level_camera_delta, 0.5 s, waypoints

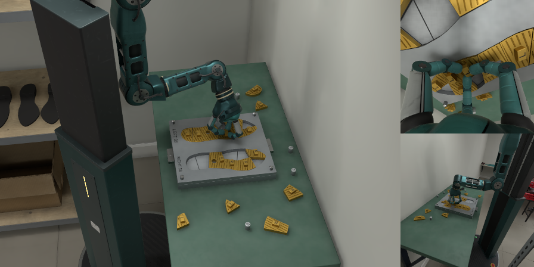R 89 1302 1329, -1 100 0, -65 0 76, 16, tips 0 -19 136, 12 7 136, -14 8 136. Base. Camera 1339, 0 70 71, 100 0 0

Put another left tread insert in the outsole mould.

R500503499500501500485t500517488i479488480m522490480 B500500500
